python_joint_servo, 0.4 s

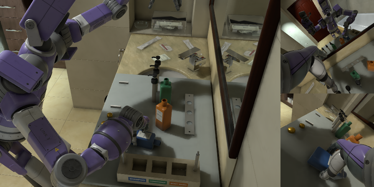R joints 80 37 -72 110 68 -58 -15, 433 1 52, 2 -1 -100, 19 98 0, 70, tips 15 4 124, 24 89 125, 6 89 125, -10 40 66. L joints 124 56 -38 92 73 -115 24, 493 343 486, 0 0 -100, -100 0 0, 96, tips 15 12 123, 21 -106 124, 4 -106 125, -13 -107 122. Torso joints 412. Base. Camera 570 -843 921, -12 79 -60, 99 15 0
right.servo_j([1.405, 0.647, -1.250, 1.916, 1.190, -1.010, -0.255])
right.gripper.move(0.070)
right.move_thumb(0.015, 0.004, 0.124)
right.move_index(0.024, 0.089, 0.125)
right.move_middle(0.006, 0.089, 0.125)
right.move_ring(-0.010, 0.040, 0.066)
left.servo_j([2.164, 0.979, -0.665, 1.603, 1.269, -2.005, 0.423])
left.gripper.move(0.096)
left.move_thumb(0.015, 0.012, 0.123)
left.move_index(0.021, -0.106, 0.124)
left.move_middle(0.004, -0.106, 0.125)
left.move_ring(-0.013, -0.107, 0.122)
torso.move(0.412)
base.move(0.000, 0.000, 0.000)

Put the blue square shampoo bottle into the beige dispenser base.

right.servo_j([1.476, 0.652, -1.225, 1.924, 1.292, -1.064, -0.244])
right.gripper.move(0.071)
right.move_ring(-0.010, 0.041, 0.066)
left.servo_j([2.162, 0.979, -0.666, 1.604, 1.269, -2.004, 0.424])
